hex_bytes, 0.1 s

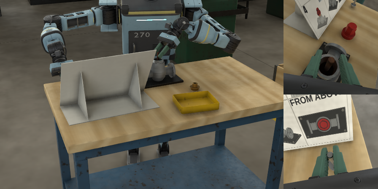R -354 732 1675, 36 63 -69, -89 1 -45, 11. L 73 659 1883, -61 62 -50, -63 0 78, 36. Base. Camera 807, 0 42 91, 100 1 0

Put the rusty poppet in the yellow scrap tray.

800800800800800800FFF800800800800800800FF6800800800
